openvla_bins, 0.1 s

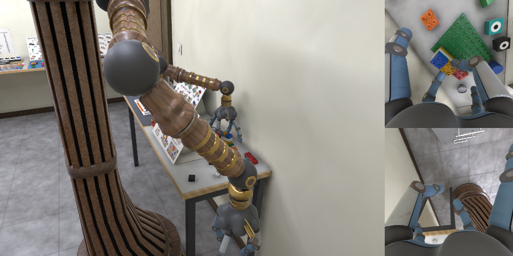R 134 378 904, -1 89 45, -85 -24 46, 41, tips 0 -31 179, 146 0 157, 0 30 179, -145 0 159. L 194 29 1708, 1 89 45, -71 32 -63, 24, tips 0 20 177, 115 0 177, 0 -24 177, -115 0 177. Base. Camera 864, 0 -89 -45

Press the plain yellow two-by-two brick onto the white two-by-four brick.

128 128 128 128 128 128 54 128 128 128 128 128 128 128 128 128 128 128 128 128 130 129 128 128 128 12 128 128 128 128 128 128 128 128 128 128 128 128 128 128 128
